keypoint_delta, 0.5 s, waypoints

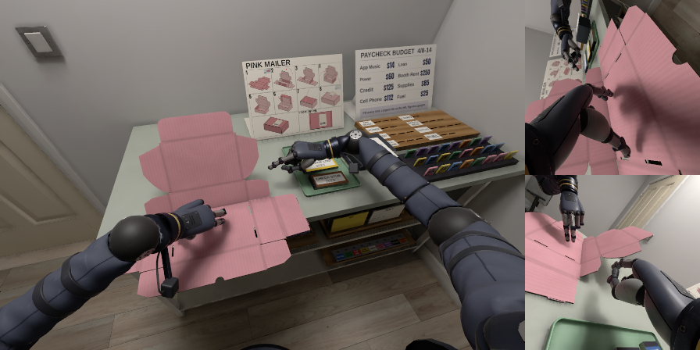R 79 479 498, -53 85 1, -85 -53 1, 0, tips 33 78 95, 29 110 122, 5 40 64, -10 37 59, -22 38 54. L -165 499 309, -26 85 46, -87 -1 -49, 96, tips 15 12 123, 25 -106 124, 6 -106 125, -10 -40 66, -22 -39 60. Base. Head -12 45. Camera 1330, 0 70 71, 100 0 0

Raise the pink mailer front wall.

R519496373523506535521510533t500500500i500500500m500500500r500500500l501500500 L463485547537531463555529421t501501501i499500500m500500500r500501499l501501499 B500500500 E501501
